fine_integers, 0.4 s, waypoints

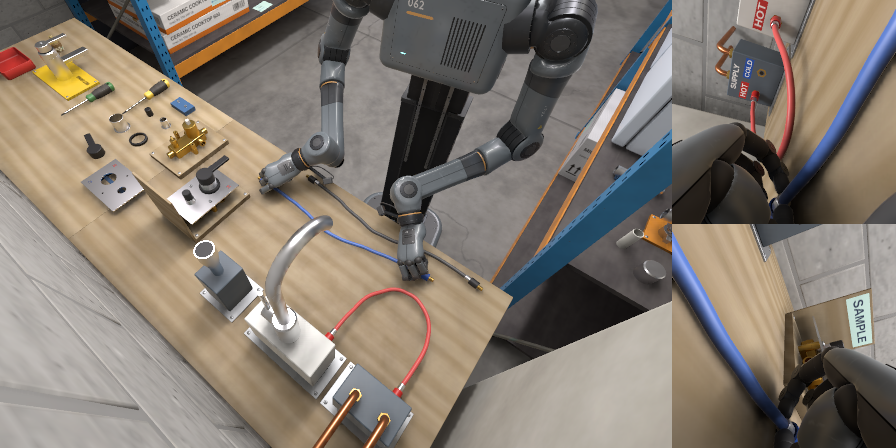R 391 -353 866, -2 -61 -79, 90 -35 25, 2, tips 17 31 107, 25 54 109, 6 44 64, -14 43 56. L 464 157 866, 14 59 -80, -97 -8 -24, 1, tips 17 -31 107, 25 -55 108, 6 -44 72, -13 -40 64. Base. Camera 901 125 1721, -48 -23 -85, -44 90 1
39090,-35276,86615,21651,13627,-4844,154,1706,3135,10744,2459,5432,10909,560,4446,6355,-1356,4281,5625,46394,15684,86634,-19311,16378,3819,139,1711,-3128,10659,2465,-5475,10828,560,-4359,7211,-1316,-4011,6364,0,0,0

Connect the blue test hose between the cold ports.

39097,-35281,88303,21651,13627,-4844,14,1991,4712,10045,2361,3950,9933,560,4402,6381,-1345,4285,5616,46400,15664,88333,-19309,16376,3818,0,1956,-4638,10077,2365,-4030,9951,560,-4365,6718,-1320,-4015,5890,6,0,-3
